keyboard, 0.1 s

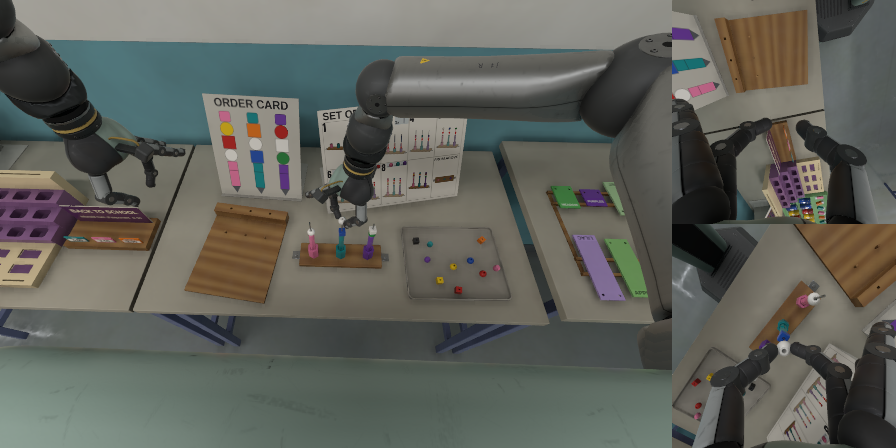R 17 565 359, -17 98 -12, -67 -2 74, 12, tips 0 -16 145, 23 96 135, 0 14 147, -23 91 138. L -361 432 336, 1 100 0, -33 0 -94, 27, tips 0 23 144, 23 -100 131, 0 -22 146, -23 -102 129. Base. Head 2 59. Camera 766, 0 86 52, 100 0 0

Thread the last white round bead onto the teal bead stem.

R> a1 f6 x12
